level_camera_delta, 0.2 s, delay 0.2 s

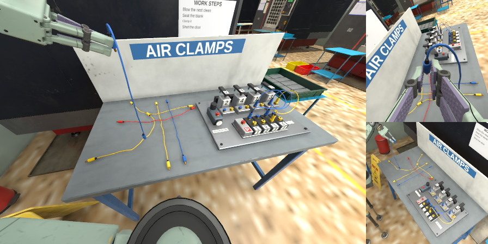R -196 66 353, 74 46 49, 36 35 -86, 12. Base. Head -4 44. Camera 493, 0 69 72, 100 0 0

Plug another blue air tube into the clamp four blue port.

R621499529495495492488 B500500500
